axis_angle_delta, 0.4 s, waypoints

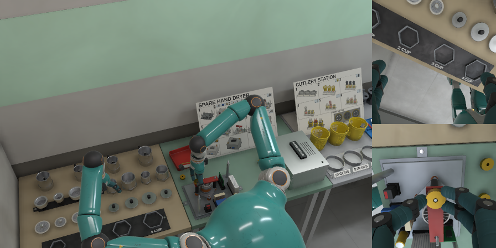R 368 -77 974, 1 -1 -100, 92 -40 1, 18, tips 0 -18 145, 12 17 146, -12 17 146. L 484 327 1085, 0 0 -100, 0 -100 0, 126, tips 0 75 145, 12 -74 147, -12 -74 147. Base. Camera -430 704 2346, 55 -49 -68, -67 -74 -1

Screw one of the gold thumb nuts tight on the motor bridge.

right position: 0.1 0.1 0.0; rotation: 0.01 0.00 -1.00 49.0; gripper: 0.4; thumb: 0.0 1.1 -0.4; index: 0.0 -0.9 -0.3; middle: 0.0 -0.8 -0.3
left position: 0.0 0.0 0.0
base: -0.1 0.0 0.0
